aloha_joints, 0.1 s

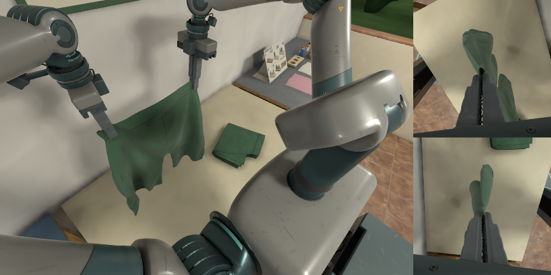R joints 144 23 -125 99 -39 75 135, 534 -96 568, -1 8 -100, -99 -17 0, 3. L joints 146 44 -120 111 132 -85 141, 479 229 568, -1 -9 -100, 100 -8 0, 3. Torso joints 836. Base. Camera 58 263 955, 48 -45 -75, -64 -77 5
[2.547, 0.766, -2.102, 1.944, 2.309, -1.482, 2.467, 0.03, 2.519, 0.398, -2.185, 1.729, -0.680, 1.310, 2.349, 0.03, 0.836, 0.000, 0.000, 0.000]

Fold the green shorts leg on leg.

[2.548, 0.766, -2.102, 1.944, 2.310, -1.483, 2.467, 0.00, 2.519, 0.399, -2.185, 1.729, -0.679, 1.311, 2.348, 0.00, 0.836, 0.000, 0.000, 0.000]
